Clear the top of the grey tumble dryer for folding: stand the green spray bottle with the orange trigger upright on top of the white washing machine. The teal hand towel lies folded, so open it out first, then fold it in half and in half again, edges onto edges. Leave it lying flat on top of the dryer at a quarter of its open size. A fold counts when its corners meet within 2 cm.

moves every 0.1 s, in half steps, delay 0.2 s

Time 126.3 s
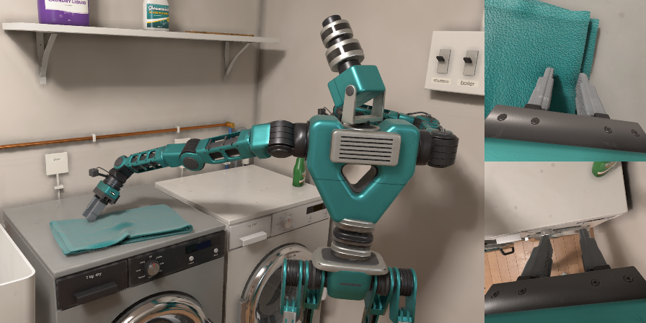C514 R580596688469588536576500564042e664558639 L375644612449577461443505582035e467582604

L500500500e494488495
hold
hold
L500502500500500500490
L500502500500500500490
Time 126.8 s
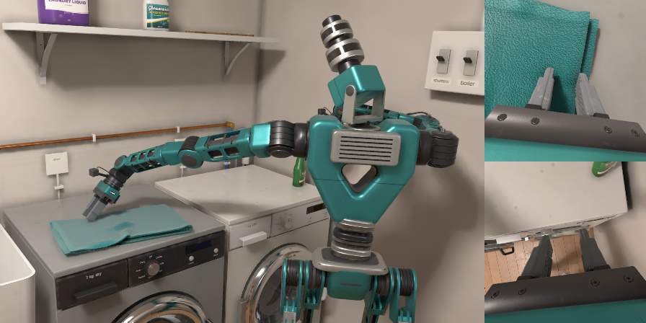C514 R580596688469588536576500564042e664558639 L375644612449577461443505582030e466579603

L500500500500500500490
L500500500500500500492
L500502500500500500494
L500502500
hold
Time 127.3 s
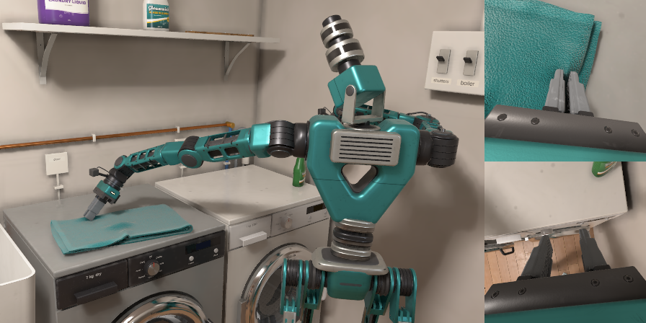C514 R580596688469588536576500564042e664558639 L375644612449576460443505582008e466579603

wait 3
L500500500e496490495
hold
L498496499
L496488502502502501500
L499482502505506504500
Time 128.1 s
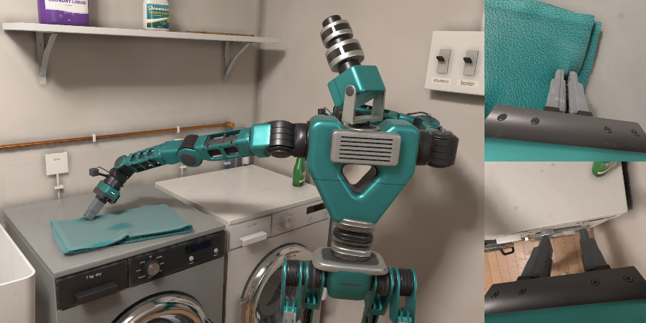C514 R580596688469588536576500564042e664558639 L375644612449576460443505582007e465578603

L501480498506506502500
L500482500506506502500
L499490502503504502500
hold
hold
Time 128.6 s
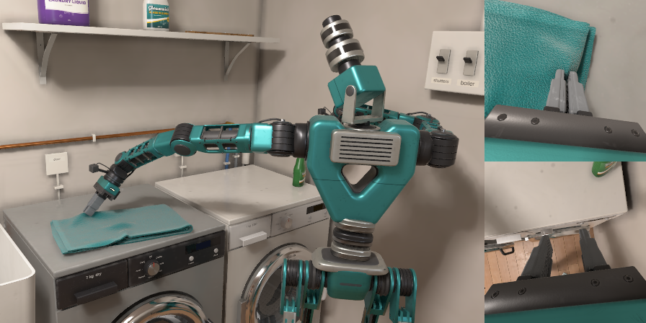C514 R580596688469588536576500564042e664558639 L374640612446577465447501585007e460567595

hold
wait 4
L499498502
L495498506499500504500
L490498513496500509500
L486498515494500511500
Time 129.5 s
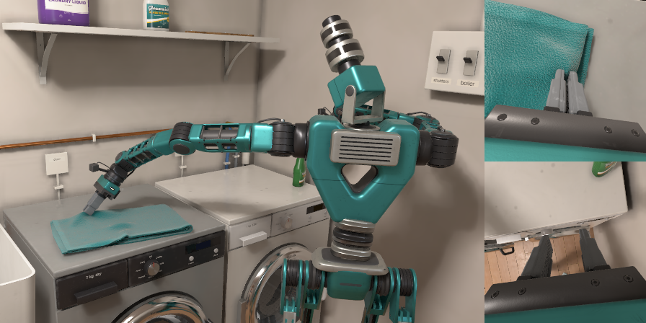C514 R580596688469588536576500564042e664558639 L374639612445576466447500585007e460566593

L488500513494500508500
L492500507496500505500
hold
hold
hold
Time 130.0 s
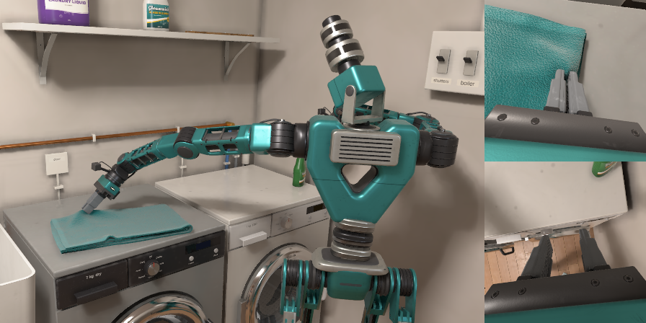C514 R580596689469588536576500564042e664558639 L372639615440571463447500585007e463571600

hold
L500500500500500500536
L500502500
hold
hold
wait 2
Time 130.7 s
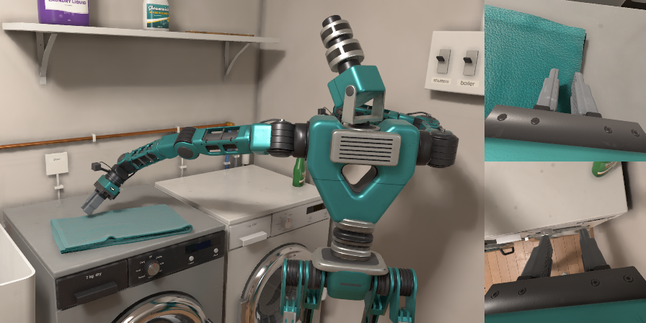C514 R580596688469588536576500564042e664558639 L372639615440571463447500585027e463572601

hold
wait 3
L500502500
hold
L502488501
L508462503
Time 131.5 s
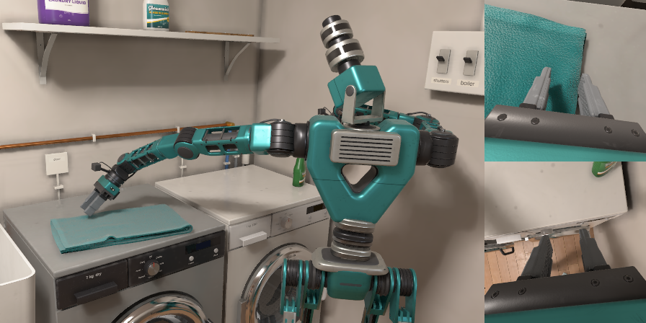C514 R580596688469588536576500564042e664558639 L372639615440571463447500585043e463572601

L512450481502502497493
L515458446506504489500
L517470418510504483500
L519474404513506480500
Re498500499 L518476399513506480500e507492373
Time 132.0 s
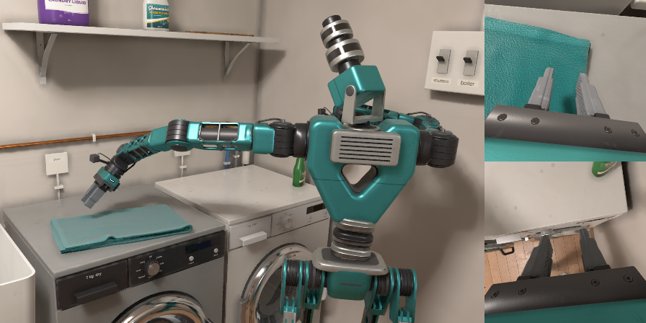C514 R580596688469588536576500564042e664558639 L375630608444575466449500586036e458562585

L518478399511506478500
L517488400511506478500
L514500401510506480500
L512514400510504480500e521512438
L512524400510502480500e524518448
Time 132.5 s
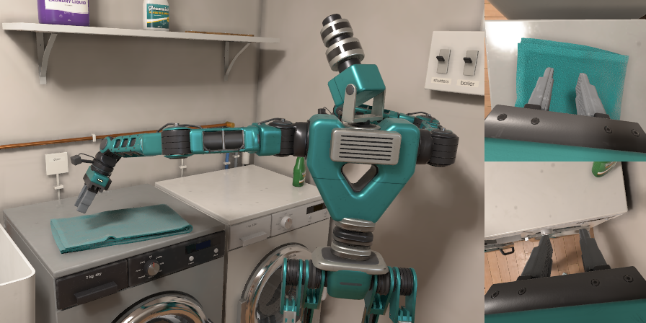C514 R580596688469588536576500564042e664558639 L379625580458588478454500589036e460561553

L511532398509502482500e521524458
L511534398509502482500
L511534398509502482500
L511532401509502482500
L509524424506502485500
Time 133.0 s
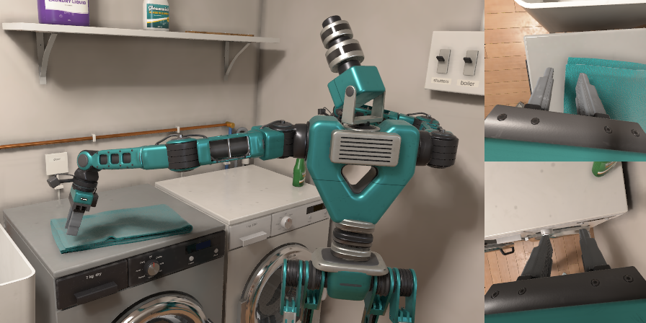C514 R580596688469588536576500564042e664558639 L383633553475596488456500590036e466565539

L505512464
hold
hold
L500498500500500500500
hold
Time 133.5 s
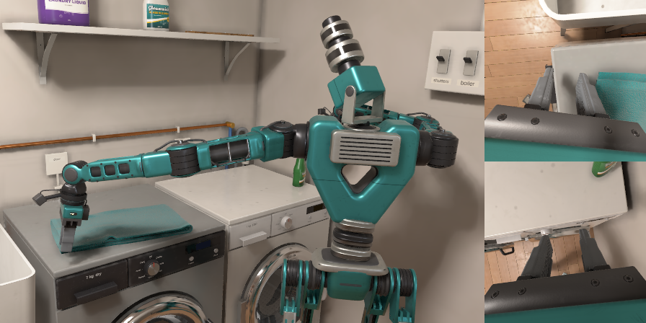C514 R580596689469588536576500564042e664558639 L384637540483598492457500590036e466569540

hold
L503502502513492500500
L505504504526484502500
L506504505532482501500
L508502506532482501500
L505502506532482501500
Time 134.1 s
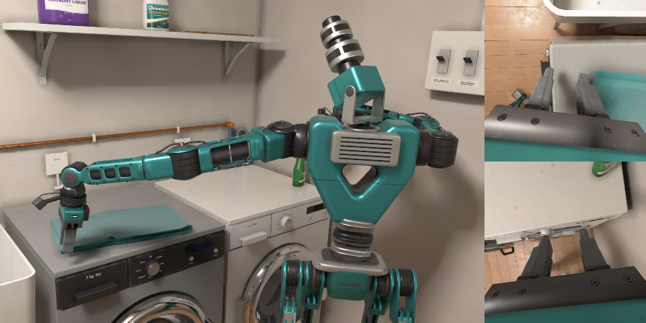C514 R580596688469588536576500564042e664558639 L385637540482598503450488586036e467570538

L505502504532480501500
L506500505533480500500
L506500505532482501500
L506500505532482501500
L505502504532482501500
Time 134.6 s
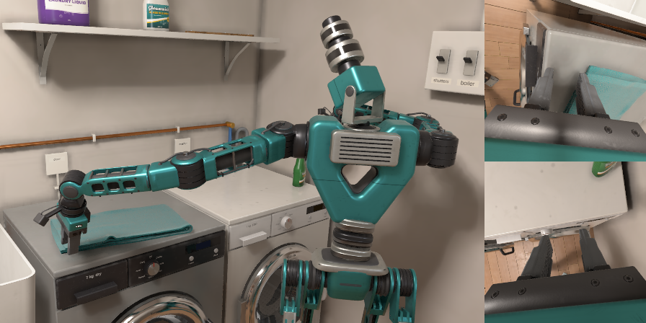C514 R580596688469588536576500564042e664558639 L387637542479593529436464568036e470575534

L505500504532482501500
L505500504532482501500
L505500504532480501500
L503498502532480501500
L504498501532482501500
